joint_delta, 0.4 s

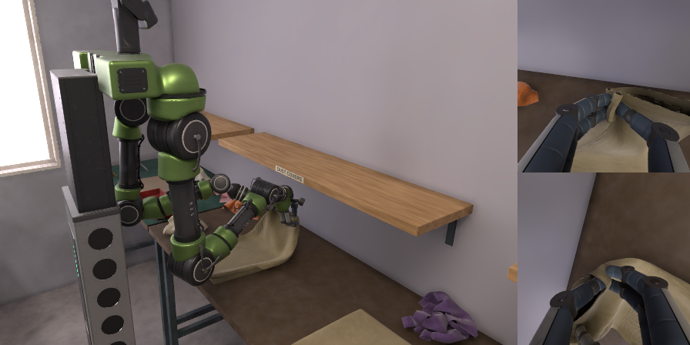R joints -20 -4 120 5 -48 165, 563 -54 946, 48 9 -87, -75 -47 -46, 0, tips 0 0 142, 12 12 144, -12 10 146. L joints -17 -13 121 27 -47 83, 554 89 946, 84 9 -53, 11 -99 0, 3, tips 0 22 144, 12 3 144, -12 2 144. Torso joints 628. Base. Camera -242 -1159 1607, 48 81 -33, 86 -51 0

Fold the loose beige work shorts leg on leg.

R499495507499502502501t500517489i500490496m500481491 L499496506497501502497t500479492i500512493m500514492 B436500500
